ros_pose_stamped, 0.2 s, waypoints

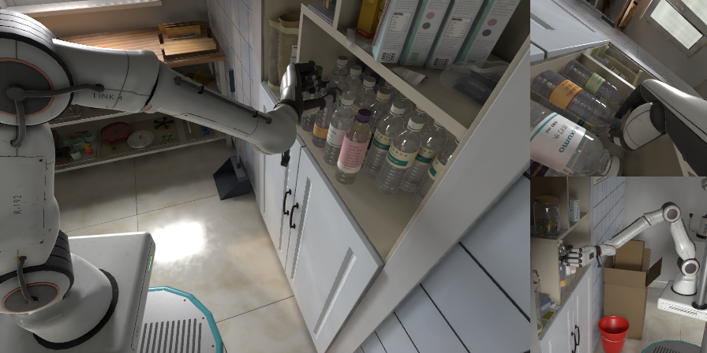R 687 437 197, 92 39 -4, -39 92 1, 12, tips 21 42 176, 22 89 178, 9 62 104, -14 57 93, -30 56 84. Base. Camera 440 -268 613, 7 68 -73, 100 -10 1
pose: {position: {x: 0.6873, y: 0.4373, z: 0.1965}, orientation: {x: -0.142, y: 0.708, z: 0.140, w: 0.678}}
gripper: {position: 0.0117}
thumb: {thumb_x: 0.0214, thumb_y: 0.0425, thumb_z: 0.1763}
index: {index_x: 0.0218, index_y: 0.0888, index_z: 0.1776}
middle: {middle_x: 0.0085, middle_y: 0.0620, middle_z: 0.1044}
ring: {ring_x: -0.0138, ring_y: 0.0572, ring_z: 0.0926}
little: {little_x: -0.0302, little_y: 0.0557, little_z: 0.0839}
base: {forward: 0.0000, left: 0.0000, turn_left: 0.000}

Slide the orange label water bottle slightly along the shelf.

pose: {position: {x: 0.6873, y: 0.4371, z: 0.1964}, orientation: {x: -0.142, y: 0.708, z: 0.140, w: 0.678}}
gripper: {position: 0.0000}
thumb: {thumb_x: 0.0234, thumb_y: 0.0655, thumb_z: 0.1693}
index: {index_x: 0.0258, index_y: 0.0638, index_z: 0.1696}
middle: {middle_x: 0.0085, middle_y: 0.0620, middle_z: 0.0994}
ring: {ring_x: -0.0138, ring_y: 0.0571, ring_z: 0.0894}
little: {little_x: -0.0291, little_y: 0.0567, little_z: 0.0799}
base: {forward: 0.0002, left: 0.0000, turn_left: 0.000}
